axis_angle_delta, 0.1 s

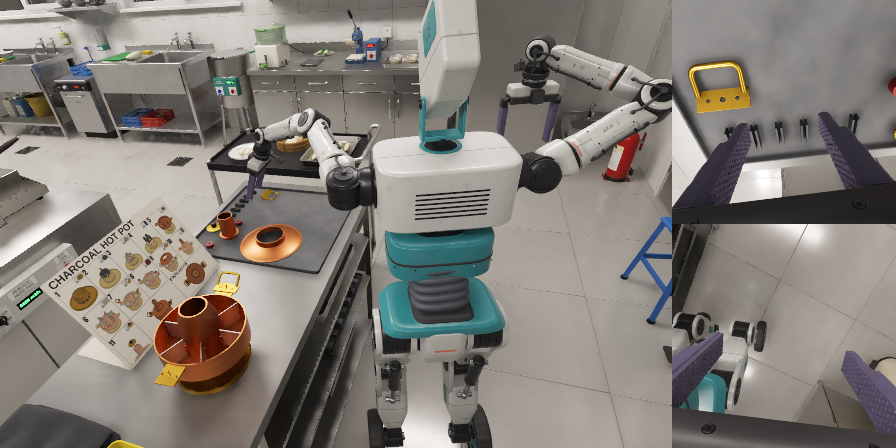R 296 -308 330, 0 0 -100, 0 -100 0, 128. L 575 611 75, 11 36 -93, -96 29 0, 74. Base. Camera -845 238 859, 82 3 -57, -2 -100 -8

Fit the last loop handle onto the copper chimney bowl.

right position: 0.3 -0.1 -0.1; rotation: 0.31 0.95 -0.04 0.2
left position: 0.4 -0.2 -0.2; rotation: 0.19 0.98 0.11 0.3
base: 2.4 -0.1 -2.5
